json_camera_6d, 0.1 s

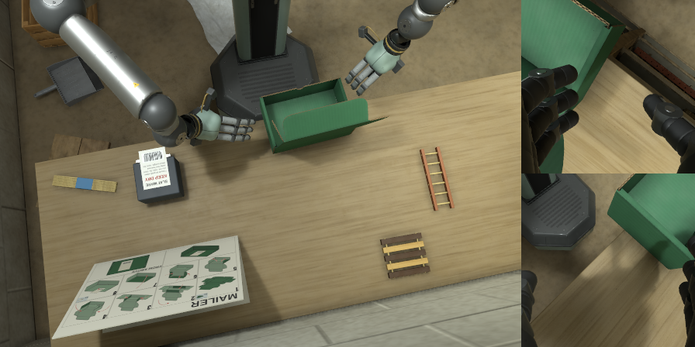R -95 -151 1060, 47 -23 85, 83 45 -33, 126, tips 0 -74 145, 23 74 146, 0 74 147, -23 74 147. L 291 -266 1092, -27 35 90, 72 -55 43, 58, tips 0 41 146, 23 -35 147, 0 -34 147, -23 -34 147. Base. Camera 2009, 0 -20 -98
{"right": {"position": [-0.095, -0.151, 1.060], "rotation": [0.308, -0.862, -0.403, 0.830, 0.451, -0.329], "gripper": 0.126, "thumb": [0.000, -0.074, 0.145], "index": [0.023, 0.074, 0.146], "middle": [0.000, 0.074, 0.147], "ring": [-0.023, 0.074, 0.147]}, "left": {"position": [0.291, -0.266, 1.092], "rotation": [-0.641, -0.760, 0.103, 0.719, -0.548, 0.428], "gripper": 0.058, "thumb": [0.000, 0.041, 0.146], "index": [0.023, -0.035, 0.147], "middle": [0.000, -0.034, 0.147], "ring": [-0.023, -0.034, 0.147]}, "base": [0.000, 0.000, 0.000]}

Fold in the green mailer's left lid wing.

{"right": {"position": [-0.077, -0.159, 1.065], "rotation": [0.214, -0.954, -0.208, 0.915, 0.271, -0.300], "gripper": 0.126, "thumb": [0.000, -0.075, 0.145], "index": [0.023, 0.074, 0.147], "middle": [0.000, 0.074, 0.147], "ring": [-0.023, 0.074, 0.147]}, "left": {"position": [0.326, -0.273, 1.090], "rotation": [-0.741, -0.667, -0.078, 0.533, -0.655, 0.535], "gripper": 0.048, "thumb": [0.000, 0.033, 0.144], "index": [0.023, -0.029, 0.146], "middle": [0.000, -0.028, 0.146], "ring": [-0.023, -0.028, 0.146]}, "base": [0.000, 0.000, 0.001]}
